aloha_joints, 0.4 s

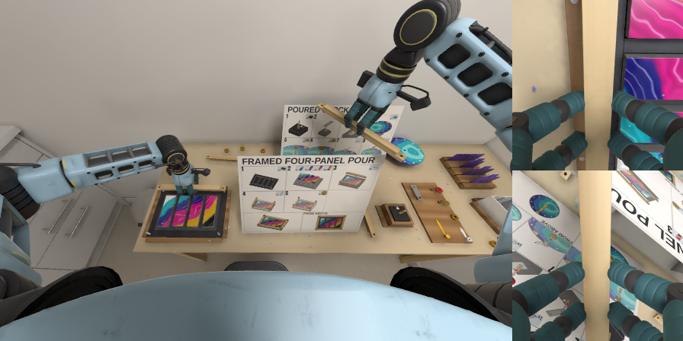R joints 86 57 -69 99 90 -108 -86, 480 -278 320, 0 0 -100, -62 78 0, 14, tips 19 -16 130, 19 14 130, -19 14 130, -19 -16 130. L joints 68 57 -95 106 -112 75 -126, 426 254 55, 0 8 -100, -100 1 0, 14, tips 18 15 131, 19 -15 130, -19 -15 130, -19 15 131. Torso joints 761. Base. Head 0 57. Camera 124 0 647, 54 0 -84, 0 -100 0
[1.189, 0.989, -1.661, 1.854, -1.952, 1.303, -2.205, 0.13, 0.018, 0.015, 0.131, 0.019, -0.015, 0.130, -0.019, -0.015, 0.130, -0.019, 0.015, 0.131, 1.503, 0.988, -1.201, 1.728, 1.579, -1.886, -1.506, 0.13, 0.019, -0.016, 0.130, 0.019, 0.014, 0.130, -0.019, 0.014, 0.130, -0.019, -0.016, 0.130, 0.761, 0.000, 0.000, 0.000, 0.001, 1.001]

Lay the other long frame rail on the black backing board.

[1.169, 0.973, -1.669, 1.829, -1.967, 1.280, -2.199, 0.00, 0.018, 0.003, 0.126, 0.019, 0.007, 0.120, -0.019, 0.008, 0.118, -0.019, -0.008, 0.120, 1.503, 0.988, -1.201, 1.729, 1.580, -1.886, -1.506, 0.00, 0.019, -0.005, 0.126, 0.019, -0.006, 0.119, -0.019, -0.007, 0.120, -0.019, 0.006, 0.121, 0.761, 0.000, 0.000, 0.000, 0.004, 1.000]
